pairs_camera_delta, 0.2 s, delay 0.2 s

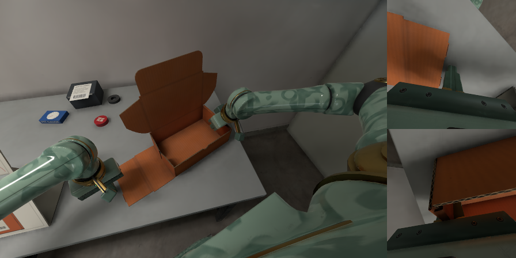R 88 -16 628, -28 27 92, -81 46 -38, 9. L -256 192 475, 0 64 77, -80 46 -39, 0. Base. Camera 501, 0 -63 -77

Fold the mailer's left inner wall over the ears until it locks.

R: position x=+0 y=+4 z=+5 rotation rx=-0.6 ry=+0.0 rz=+0.0 grip=-3 | L: position x=+13 y=-7 z=+7 rotation rx=+1.2 ry=+1.2 rz=-1.0 grip=+1
